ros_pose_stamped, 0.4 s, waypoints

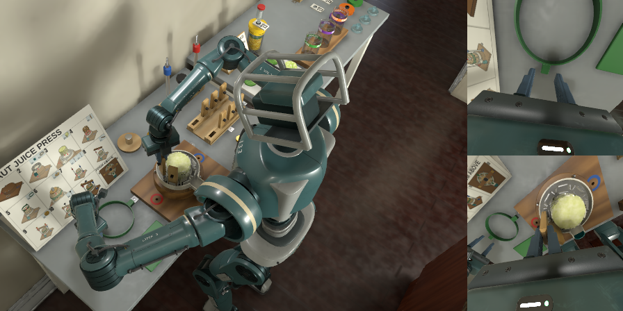R 385 93 204, 0 -1 -100, -38 -92 0, 11. L 427 384 49, 1 0 -100, -100 0 -1, 39. Base. Camera -175 659 1395, 26 -50 -82, -80 -59 11
right_pose: {position: {x: 0.3853, y: 0.0935, z: 0.2041}, orientation: {x: 0.981, y: -0.195, z: 0.003, w: 0.002}}
right_gripper: {position: 0.0109}
left_pose: {position: {x: 0.4273, y: 0.3840, z: 0.0490}, orientation: {x: -0.706, y: 0.708, z: -0.005, w: 0.005}}
left_gripper: {position: 0.0394}
base: {forward: 0.0000, left: 0.0000, turn_left: 0.000}

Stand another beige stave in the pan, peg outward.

right_pose: {position: {x: 0.3831, y: 0.0905, z: 0.1966}, orientation: {x: 0.981, y: -0.195, z: 0.003, w: 0.002}}
right_gripper: {position: 0.0069}
base: {forward: -0.0001, left: 0.0000, turn_left: 0.000}
